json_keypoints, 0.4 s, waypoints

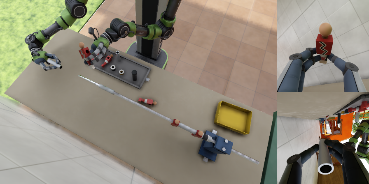R 651 -281 126, 1 100 0, -100 1 0, 12, tips 0 -16 144, 12 12 146, -12 14 147. L 627 25 358, 92 20 33, 36 -78 -52, 12, tips 0 17 145, 12 -15 147, -12 -10 146. Base. Camera 838 361 889, -31 -16 -94, -45 89 -1
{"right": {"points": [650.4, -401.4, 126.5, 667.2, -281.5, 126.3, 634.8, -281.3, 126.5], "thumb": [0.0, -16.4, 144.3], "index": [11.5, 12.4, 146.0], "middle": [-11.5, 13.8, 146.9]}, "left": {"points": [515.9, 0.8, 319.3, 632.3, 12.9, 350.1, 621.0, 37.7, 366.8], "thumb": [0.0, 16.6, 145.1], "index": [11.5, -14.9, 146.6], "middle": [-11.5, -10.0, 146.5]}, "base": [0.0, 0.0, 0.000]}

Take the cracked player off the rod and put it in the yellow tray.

{"right": {"points": [650.3, -401.2, 126.8, 661.0, -281.3, 126.6, 641.0, -281.2, 126.7], "thumb": [0.0, -5.3, 140.3], "index": [11.5, 4.3, 143.0], "middle": [-11.5, 0.9, 141.9]}, "left": {"points": [540.2, 116.4, 366.8, 644.9, 136.3, 422.8, 633.6, 143.6, 437.8], "thumb": [0.0, -0.1, 138.2], "index": [11.5, -0.2, 140.8], "middle": [-11.5, 2.6, 140.7]}}
